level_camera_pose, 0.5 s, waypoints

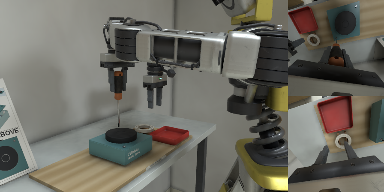R 45 234 1019, 0 100 0, -57 0 -82, 51. L -91 147 894, 0 100 0, -87 0 -49, 33. Base. Camera 368, 0 19 98, 100 0 0
R511559505500600500443500418051 L477537473500600500413500451033 B500500500

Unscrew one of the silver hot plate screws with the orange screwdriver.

R511559505500600500442500418051 L478537473500600500420501559023
